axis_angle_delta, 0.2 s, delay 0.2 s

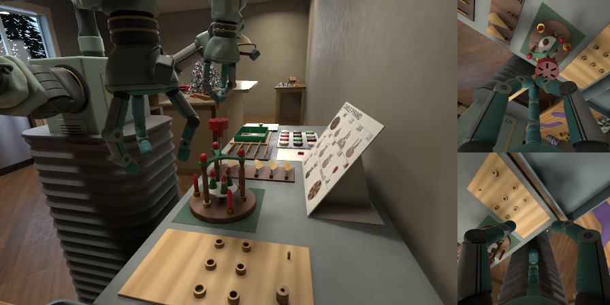R 420 -366 286, 1 -2 -100, -95 -32 -1, 67, tips 0 -42 147, 36 21 146, -37 21 147. L 420 -13 333, -18 10 -98, 85 -49 -20, 3, tips 0 12 147, 8 -4 146, -7 -4 146. Base. Camera 614 -660 401, -24 91 -33, 97 24 -4

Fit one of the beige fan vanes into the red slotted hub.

right position: 0.0 0.0 0.0; rotation: -0.93 0.35 0.06 0.1; gripper: 6.9; thumb: 0.0 -0.1 0.0; index: 0.1 0.1 0.0; middle: 0.0 0.0 0.0
left position: -0.3 -2.0 -1.1; rotation: 0.10 0.15 0.98 2.0; gripper: 0.0; thumb: 0.0 0.0 0.0; index: -1.3 0.1 -0.6; middle: 1.3 0.1 -0.6
base: 0.0 0.0 0.0
